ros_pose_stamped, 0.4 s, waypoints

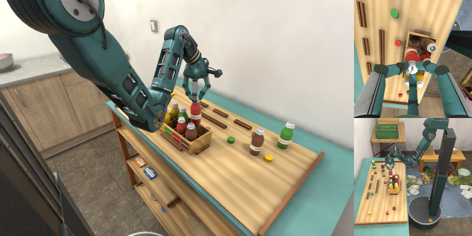R 455 149 218, -1 0 -100, -98 20 1, 19, tips 0 -19 152, 14 8 152, -15 9 152. Base. Camera 51 -372 577, 42 70 -57, 84 -54 -4
pose: {position: {x: 0.4551, y: 0.1490, z: 0.2181}, orientation: {x: 0.632, y: -0.775, z: -0.001, w: 0.004}}
gripper: {position: 0.0186}
thumb: {thumb_x: 0.0000, thumb_y: -0.0189, thumb_z: 0.1516}
index: {index_x: 0.0143, index_y: 0.0083, index_z: 0.1521}
middle: {middle_x: -0.0151, middle_y: 0.0087, middle_z: 0.1518}
base: {forward: 0.0000, left: 0.0000, turn_left: 0.000}

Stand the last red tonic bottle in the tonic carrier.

pose: {position: {x: 0.4537, y: 0.1672, z: 0.2052}, orientation: {x: 0.655, y: -0.755, z: 0.000, w: 0.000}}
gripper: {position: 0.0037}
thumb: {thumb_x: 0.0000, thumb_y: -0.0032, thumb_z: 0.1438}
index: {index_x: -0.0027, index_y: -0.0047, index_z: 0.1411}
middle: {middle_x: 0.0009, middle_y: -0.0033, middle_z: 0.1408}
base: {forward: -0.0002, left: 0.0000, turn_left: 0.001}
